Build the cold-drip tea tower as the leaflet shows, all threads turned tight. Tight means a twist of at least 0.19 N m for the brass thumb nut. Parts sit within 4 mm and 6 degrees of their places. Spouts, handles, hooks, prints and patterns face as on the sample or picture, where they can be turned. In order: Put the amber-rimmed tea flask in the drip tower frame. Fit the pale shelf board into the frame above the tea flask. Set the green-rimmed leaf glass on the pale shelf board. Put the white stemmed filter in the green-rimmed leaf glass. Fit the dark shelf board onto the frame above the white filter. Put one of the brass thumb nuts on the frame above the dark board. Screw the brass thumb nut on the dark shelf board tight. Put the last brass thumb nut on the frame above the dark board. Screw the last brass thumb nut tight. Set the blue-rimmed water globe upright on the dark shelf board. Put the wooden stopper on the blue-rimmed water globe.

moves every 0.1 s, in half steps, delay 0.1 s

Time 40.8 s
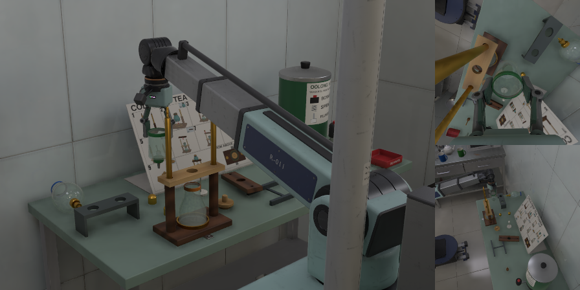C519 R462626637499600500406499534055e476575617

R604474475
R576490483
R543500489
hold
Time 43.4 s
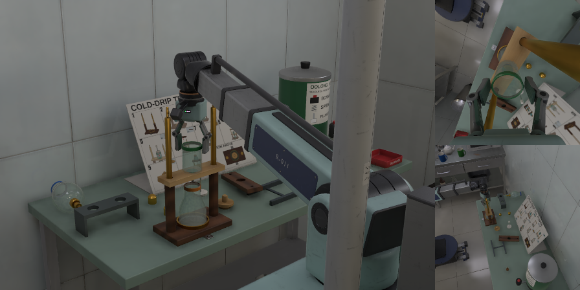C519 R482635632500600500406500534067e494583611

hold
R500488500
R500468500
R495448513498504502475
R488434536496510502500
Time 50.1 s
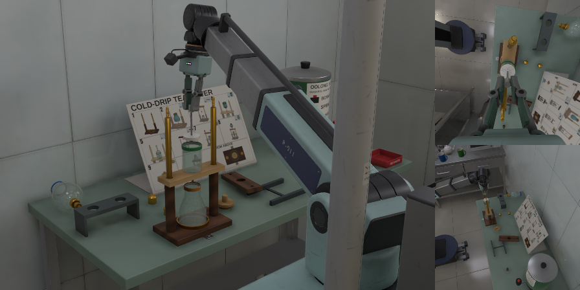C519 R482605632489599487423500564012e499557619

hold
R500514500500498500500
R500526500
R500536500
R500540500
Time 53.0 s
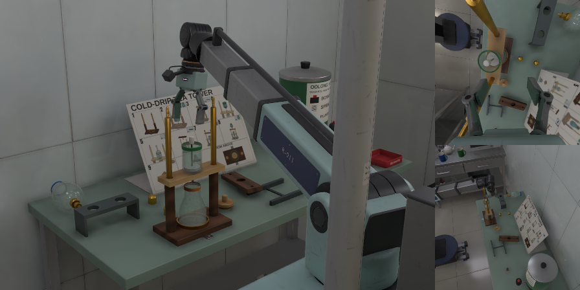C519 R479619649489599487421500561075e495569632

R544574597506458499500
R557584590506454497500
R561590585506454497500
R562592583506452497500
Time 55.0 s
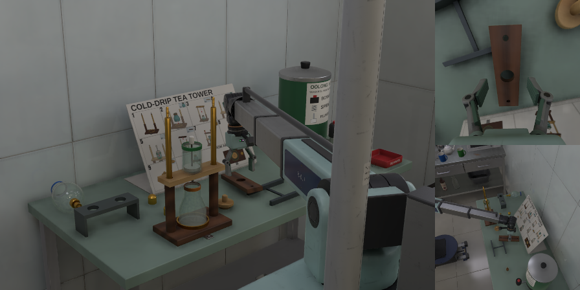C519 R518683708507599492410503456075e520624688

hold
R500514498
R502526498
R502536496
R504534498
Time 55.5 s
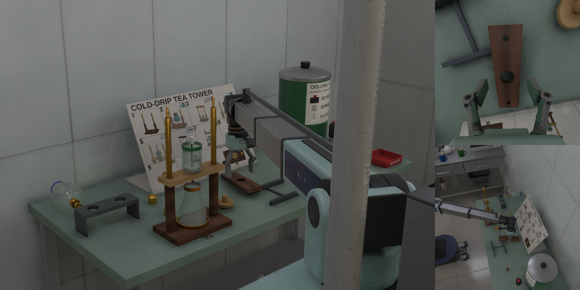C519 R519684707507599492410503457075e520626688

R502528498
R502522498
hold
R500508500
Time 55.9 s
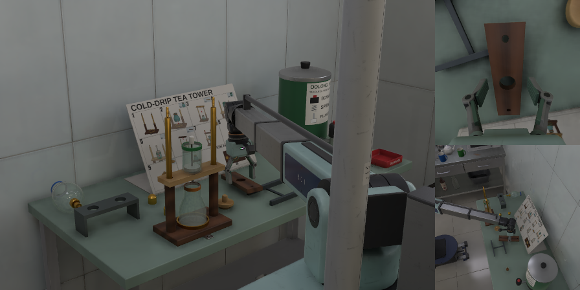C519 R519690707507599492410503457075e520631687

hold
R500502500500500502497
hold
R502500500500500500460
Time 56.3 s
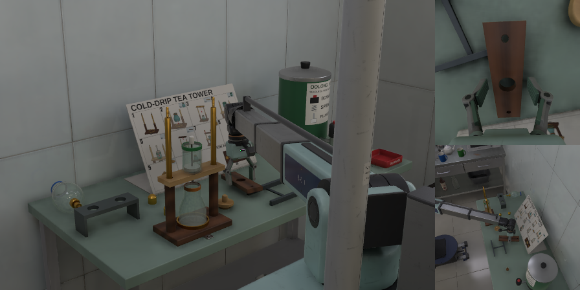C519 R519691707507599492410503457074e520631687

R500500500500500500460
R500500500500500500460
R500500500500500500490
R500500500500500500490
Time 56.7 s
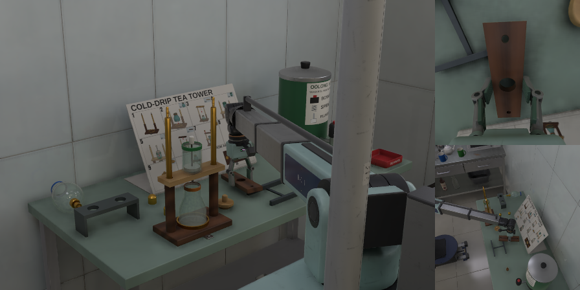C519 R519691707506599492410502457055e521631687

R500500500500500500490
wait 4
R498480498500502500500
R495456493500506500500
R485426478502516500500
R473408461504526500500
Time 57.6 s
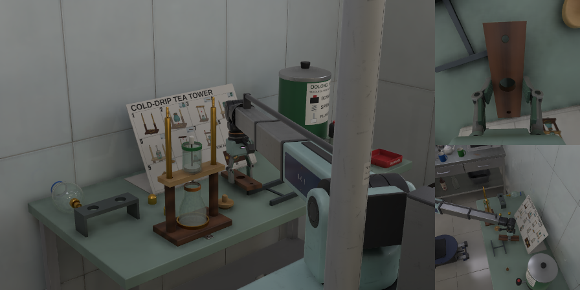C519 R519687706506599492409502458055e520629687

R462396448506538499500
R454390439506544499500
R452388435506548499500
R451388431504550500500
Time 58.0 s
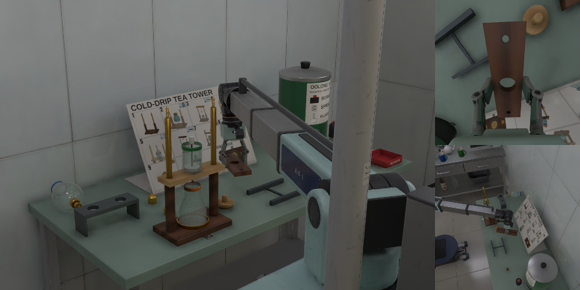C519 R512670698505600494402504478055e516615679

R451388431504550500500
R452388433504550500500
R452388433504548500500
R450388434504548502500
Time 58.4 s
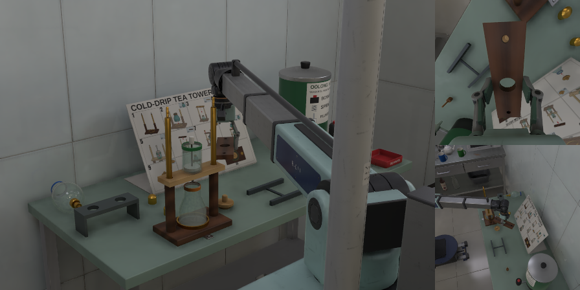C519 R504651687504600496400504507055e510598667

R450388434504550502500
R452388433504550502500
R451388431504550502500
R451388431504550502500
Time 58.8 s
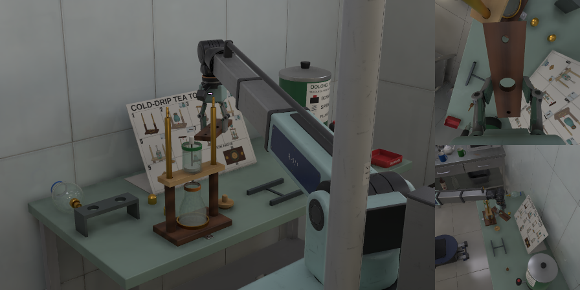C519 R496633676503600497406503535055e504582656

R451388431502550502500
R452388433502550502500
R453390429502548502500
R456394423502544502500
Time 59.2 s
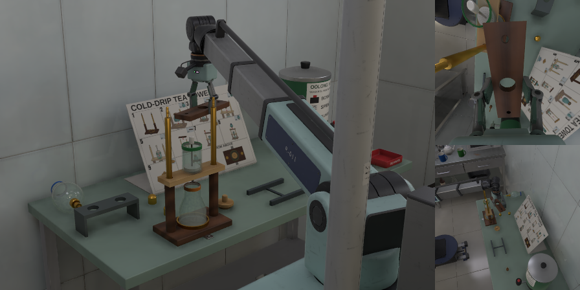C519 R488614665501600499420502560055e498566644

R465406408502536502500
R475418394500528502500
R486436383
R496452380
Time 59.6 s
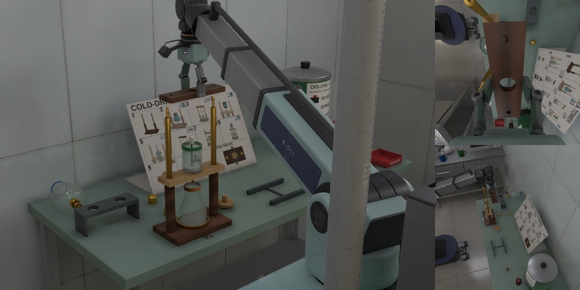C519 R482599649500600500434500575055e493552631

R500474397500502500500
R501490423
R501500456
hold
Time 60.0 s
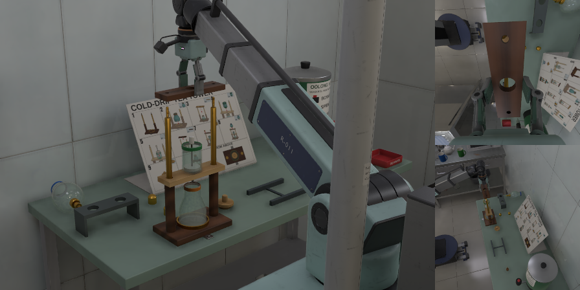C519 R482594633500600501435500576055e493547614

hold
hold
hold
R500514502
R500526502
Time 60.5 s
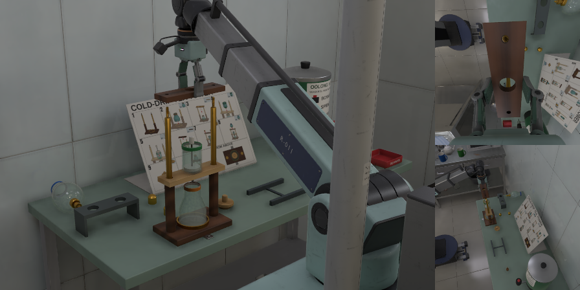C519 R482594632500600500435500576055e493548612

R500538502
R500540502
R500542500
R500542500
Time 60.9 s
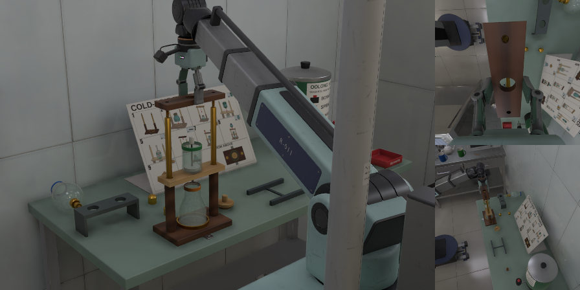C519 R482600632500600500435500576055e493552612

R500538500
R500530500
hold
hold
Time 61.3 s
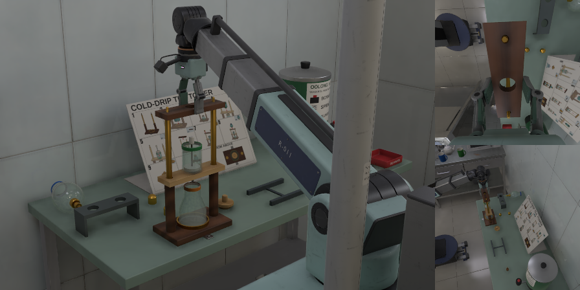C519 R482606632500600500435500576055e493558612

R500504500
hold
hold
R500504500500500500510
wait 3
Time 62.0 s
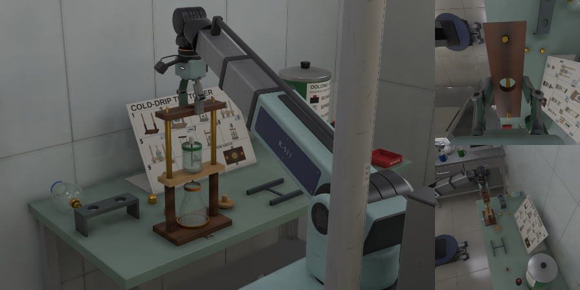C519 R482607632500600500435500576061e493558611

R500488500500498500500
R498466500500494500500
R488454503504472498500
R475458507509442493500
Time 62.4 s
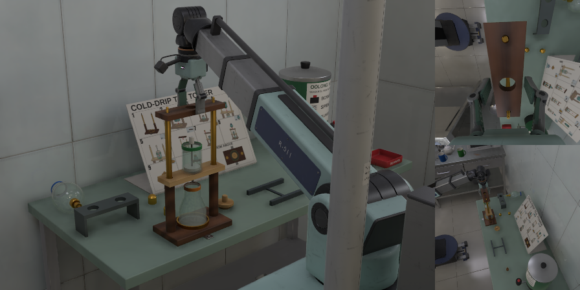C519 R482605632500600500434500575065e493557611

R463472511512412486496
R455486511514396482500
R453492512513388478493
R453494512513388476500
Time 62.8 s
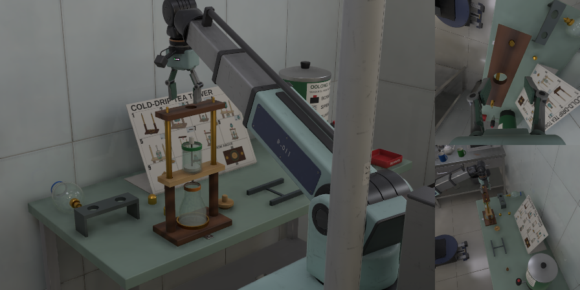C519 R477600634504600507410501543063e487552610

R453496512511388473500
R451496514508388469500
R451498514504388463496
R453498514499390460500
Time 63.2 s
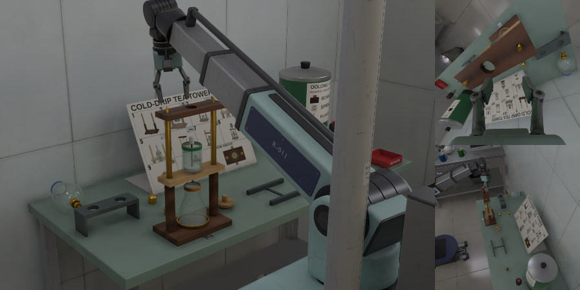C519 R469599636511598519403514481058e477552606

R455500513497392456500
R455502513494394452500
R455508513494396452495
R457516513494396450500
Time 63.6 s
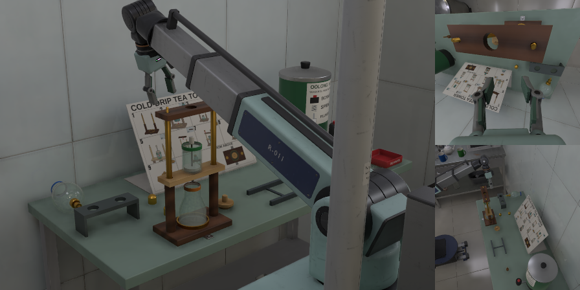C519 R462599638520594527438534429054e465554604

R460528515494394450500
R463542514494394450500
R472566516494402452500
R484596516495416456500
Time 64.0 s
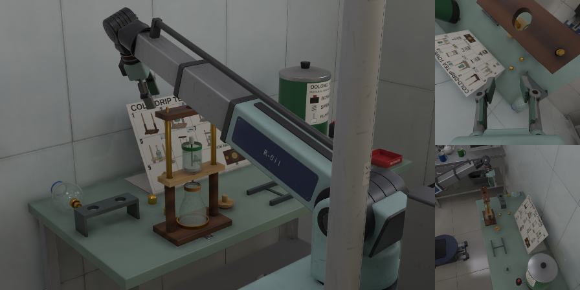C519 R455603640526589538499540408049e456560601

R496620517493432463497
R506634517494446468497
R512640517495456472497
R516642514495460474500
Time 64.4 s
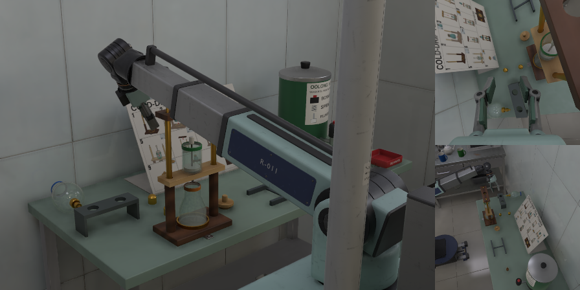C519 R453620643528584547546531417047e454578599

R516642514495464474500
R516642514495464474500
R516642514495464474500
R514642514495464474500
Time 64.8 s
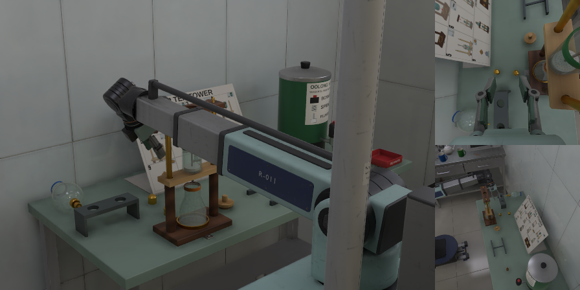C519 R456644646530581551567520428046e456600599

R514640514495466472500
R514638514495468474500
R514622514495474478500
R514600514496482486500
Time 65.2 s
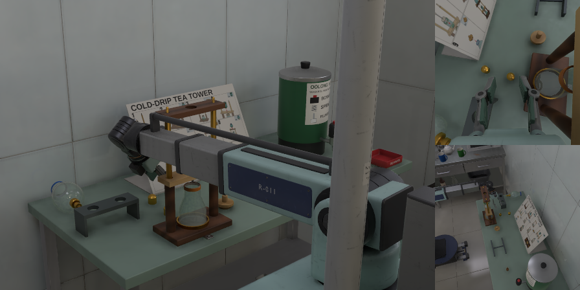C519 R458667648532578555582507443046e457621599

R509568511497490492500
hold
R502514502
hold
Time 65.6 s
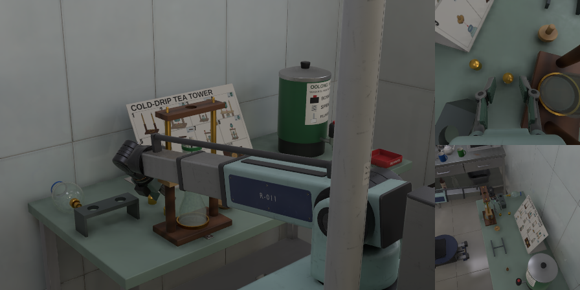C519 R460681650532576556587500450046e458634600

hold
hold
R503516506
R507532511
R510546515
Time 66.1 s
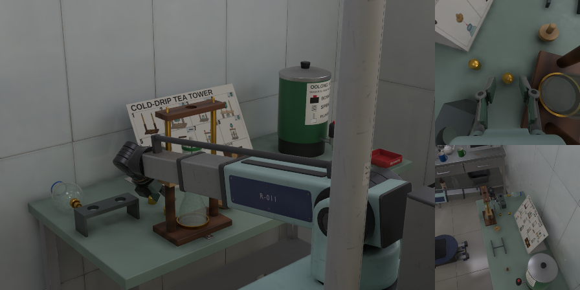C519 R460682650532577556587500450046e458634600

R510548515
R508540513
R505530509
hold
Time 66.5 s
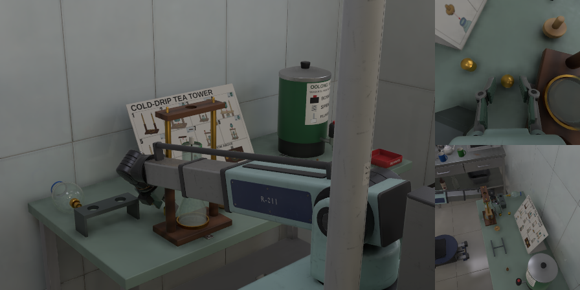C519 R461689653532577556586500450046e459641603

hold
hold
R500500500500500500497
hold
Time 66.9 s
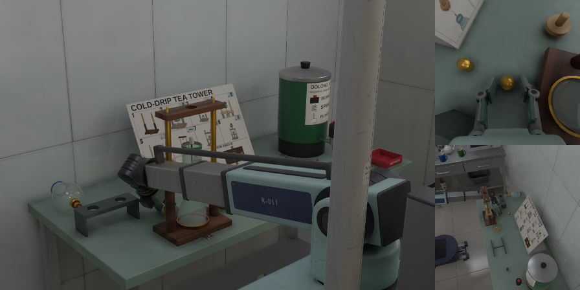C519 R462691653532577556587500450046e460643603

R500500500500500500460
R500500500500500500460
R500500500500500500468
hold
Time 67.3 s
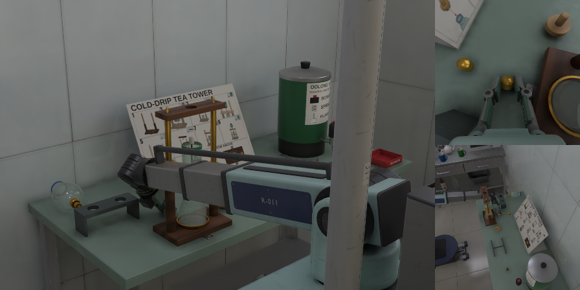C519 R462691653532577556587500450026e460643603

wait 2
R498478500
R498452498
R493418493500498500500
R488392487498494500500
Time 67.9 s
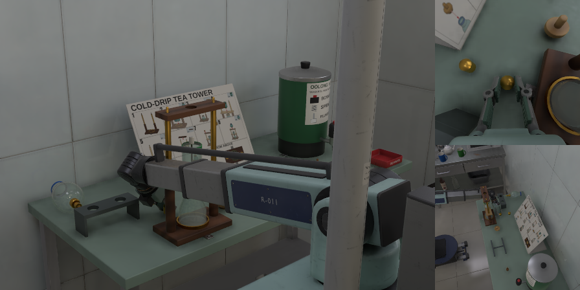C519 R462688654532577556586500450026e460640603

R482372484498492500500
R479362480498490500500
R478360481500490500500
R477358479500490500500
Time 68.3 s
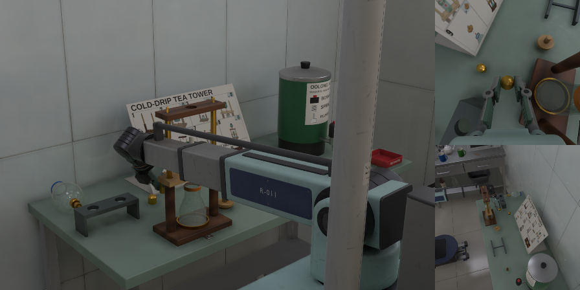C519 R459669651530577556588500453026e459623601

R477358479498490500500
R477358479498490500500
R477358479498490500500
R479358478500490500500
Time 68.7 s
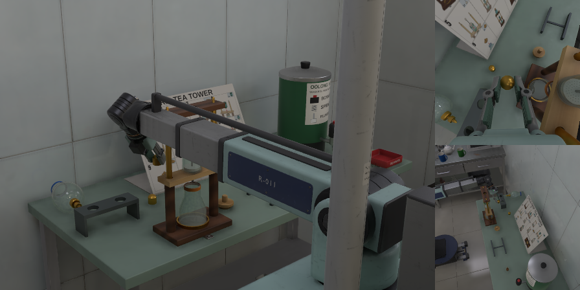C519 R455646648526578557591500458026e458603597

R481358476500488500500
R485360474500484500500
R497364462498474500500
R512372448498462500500
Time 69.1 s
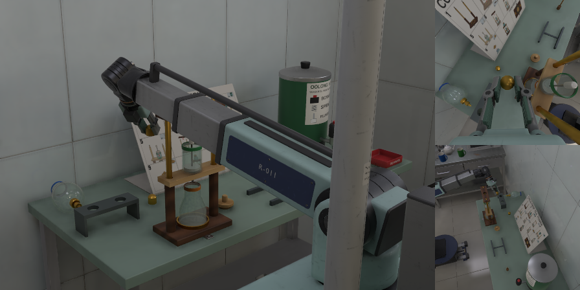C519 R452622644522578558594500465026e457582593

R534386431498448500500
R552400417500434502500
R566416409502426502500
R569430407506424501500
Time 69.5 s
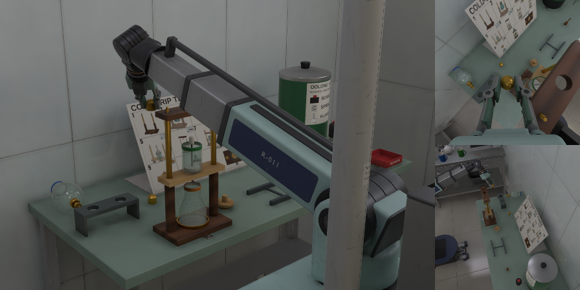C519 R456602634506579561600500491026e469565582

R561454422508434501500
R545474442508450501500
R526490467
R512498484502486500500
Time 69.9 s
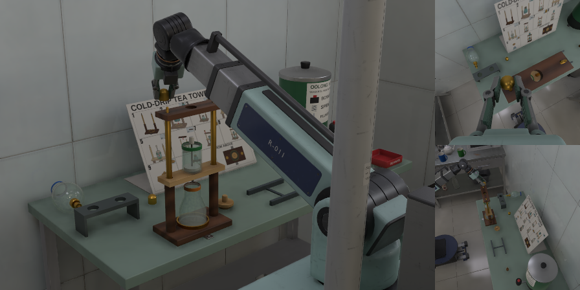C519 R466593620481577561596500529026e492560568

hold
hold
hold
hold
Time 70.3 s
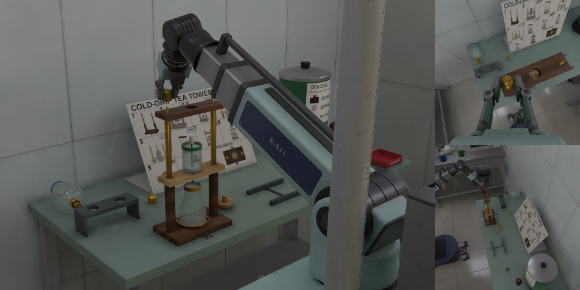C519 R468593618478576561594500535026e495560566

R500510500
R500520500
R500526500
R500526500
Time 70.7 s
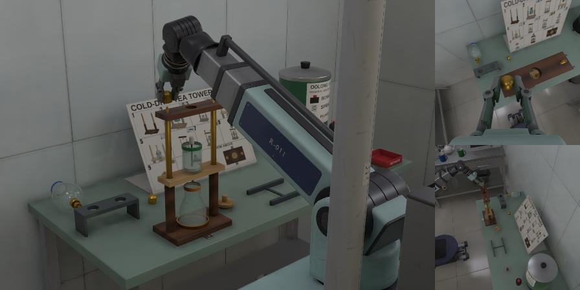C519 R468595618478576561594500535026e495561566

R500522500
R500520500
R500520500
R500520500
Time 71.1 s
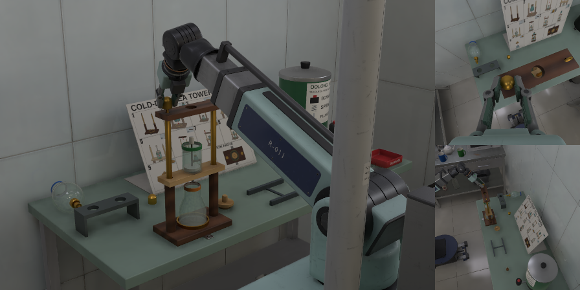C519 R468598618478576561594500535026e495565566

hold
R500508500500506500500
R498508500498538500500
R496508498498572500500
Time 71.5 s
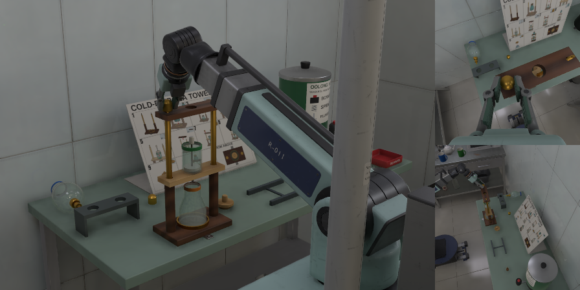C519 R468600618479576561594500533026e495566566

R494508501498600500500
R494508501498612500500
R494508501498616502500
R494508503498616502500
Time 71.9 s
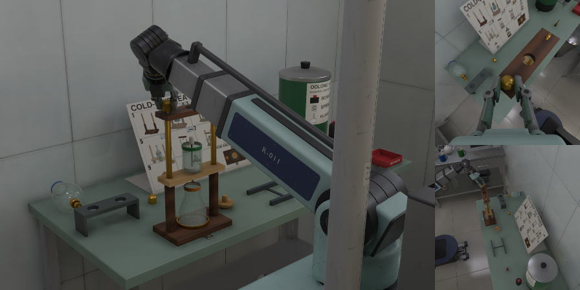C519 R467600618513576564598500480026e479566566

R494508503498616502500
R496508502500610502500
R496508502500580502500
R498508502500546502500
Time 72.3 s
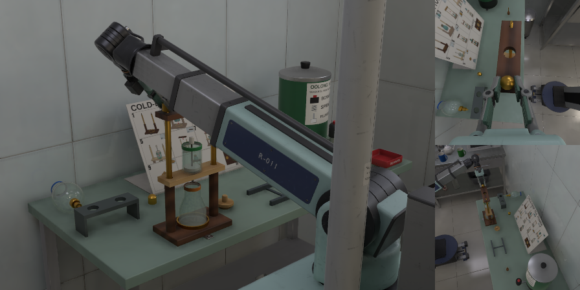C519 R466600619548576543567500426026e458564577

hold
hold
hold
hold
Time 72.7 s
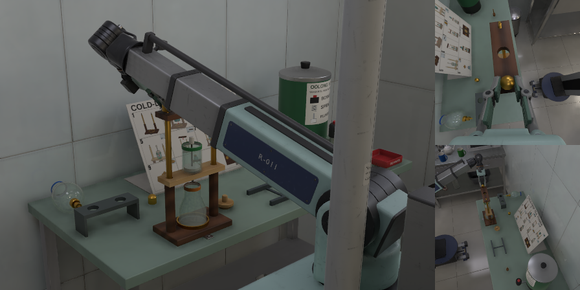C519 R466600619553576537557500417026e454564582

R500508500500500500512
hold
hold
hold
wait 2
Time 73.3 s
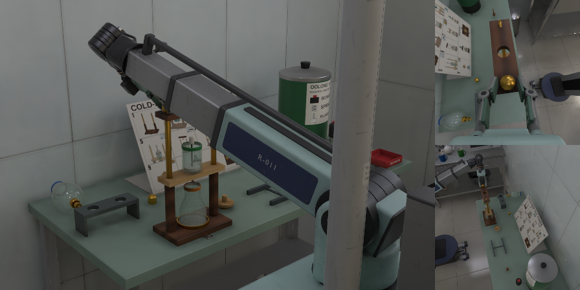C519 R466601619554576536557500418038e454565582

R500500500495484507500
R502500500484454518500
R504500500473428527500
R506502499465412530500
